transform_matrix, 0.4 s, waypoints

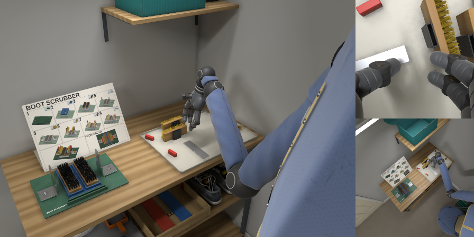R 740 -551 113, 23 13 -97, 74 -67 9, 40, tips 0 -32 176, 15 30 178, -15 30 178. Base. Camera 83 538 901, 48 -71 -52, -83 -56 1
matrix: 0.637 0.736 0.227 0.740 0.731 -0.671 0.126 -0.551 0.245 0.086 -0.966 0.113; gripper: 0.040; thumb: 0.000 -0.032 0.176; index: 0.015 0.030 0.178; middle: -0.015 0.030 0.178
base: 0.000 0.000 0.000

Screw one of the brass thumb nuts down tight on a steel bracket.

matrix: 0.417 0.903 0.105 0.656 0.901 -0.426 0.081 -0.676 0.118 0.061 -0.991 0.089; index: 0.015 0.031 0.178
